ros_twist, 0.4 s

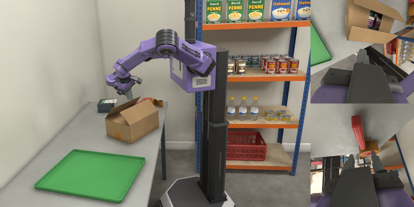R 346 -526 98, -69 7 -72, -10 -100 0, 52. L 428 48 292, -17 -33 -93, -73 -60 34, 0. Base. Camera 593 1475 777, -20 -92 -35, -97 23 -4

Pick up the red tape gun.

right_twist: {linear: {x: -0.054, y: -0.002, z: -0.108}, angular: {x: 0.00, y: 0.00, z: -0.02}}
right_gripper: {position: 0.052}
left_twist: {linear: {x: 0.000, y: 0.000, z: 0.000}, angular: {x: 0.00, y: 0.00, z: 0.00}}
left_gripper: {position: 0.001}
cmd_vel: {linear: {x: 0.000, y: 0.000}, angular: {z: 0.000}}
